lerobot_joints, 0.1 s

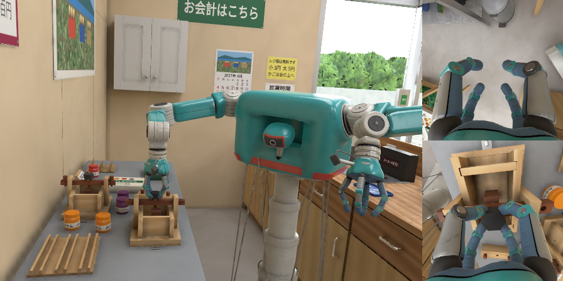R joints 69 46 -66 84 80 -87 142, 519 -220 920, 1 1 -100, -2 -100 -1, 28, tips 0 -20 122, 21 0 122, 0 22 123, -20 0 122. L joints 61 95 -61 129 -107 72 -30, 421 408 1029, 40 13 -91, 11 -99 -9, 44, tips 0 29 123, 29 0 123, 0 -29 123, -29 0 123. Torso joints 480. Base. Camera 1294 633 1332, -76 -62 -19, -64 77 6
{"right_j1.pos": 68.6, "right_j2.pos": 45.7, "right_j3.pos": -65.8, "right_j4.pos": 84.5, "right_j5.pos": 79.8, "right_j6.pos": -86.6, "right_j7.pos": 142.0, "right_grip.pos": 23, "right_thumb_x.pos": 0.0, "right_thumb_y.pos": -19.5, "right_thumb_z.pos": 122.4, "right_index_x.pos": 21.1, "right_index_y.pos": 0.0, "right_index_z.pos": 122.3, "right_middle_x.pos": 0.0, "right_middle_y.pos": 22.3, "right_middle_z.pos": 122.9, "right_ring_x.pos": -19.9, "right_ring_y.pos": 0.0, "right_ring_z.pos": 122.0, "left_j1.pos": 61.2, "left_j2.pos": 95.4, "left_j3.pos": -60.8, "left_j4.pos": 129.2, "left_j5.pos": -107.4, "left_j6.pos": 72.1, "left_j7.pos": -29.8, "left_grip.pos": 35, "left_thumb_x.pos": 0.0, "left_thumb_y.pos": 29.1, "left_thumb_z.pos": 123.3, "left_index_x.pos": 28.9, "left_index_y.pos": 0.0, "left_index_z.pos": 123.2, "left_middle_x.pos": 0.0, "left_middle_y.pos": -28.6, "left_middle_z.pos": 123.3, "left_ring_x.pos": -29.3, "left_ring_y.pos": 0.0, "left_ring_z.pos": 122.9, "t1.pos": 480.3, "forward.pos": 0.0, "left.pos": 0.0, "turn_left.pos": 0.0}

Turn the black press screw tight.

{"right_j1.pos": 68.6, "right_j2.pos": 45.6, "right_j3.pos": -65.8, "right_j4.pos": 84.4, "right_j5.pos": 79.9, "right_j6.pos": -86.5, "right_j7.pos": 142.0, "right_grip.pos": 13, "right_thumb_x.pos": 0.0, "right_thumb_y.pos": -20.5, "right_thumb_z.pos": 122.4, "right_index_x.pos": 22.1, "right_index_y.pos": 0.0, "right_index_z.pos": 122.3, "right_middle_x.pos": 0.0, "right_middle_y.pos": 23.3, "right_middle_z.pos": 122.9, "right_ring_x.pos": -20.9, "right_ring_y.pos": 0.0, "right_ring_z.pos": 122.0, "left_j1.pos": 61.2, "left_j2.pos": 95.4, "left_j3.pos": -60.8, "left_j4.pos": 129.2, "left_j5.pos": -107.3, "left_j6.pos": 72.1, "left_j7.pos": -29.8, "left_grip.pos": 35, "left_thumb_x.pos": 0.0, "left_thumb_y.pos": 29.1, "left_thumb_z.pos": 123.3, "left_index_x.pos": 29.2, "left_index_y.pos": 0.0, "left_index_z.pos": 123.3, "left_middle_x.pos": 0.0, "left_middle_y.pos": -28.9, "left_middle_z.pos": 123.3, "left_ring_x.pos": -29.6, "left_ring_y.pos": 0.0, "left_ring_z.pos": 123.0, "t1.pos": 480.3, "forward.pos": -0.2, "left.pos": 0.0, "turn_left.pos": 0.0}
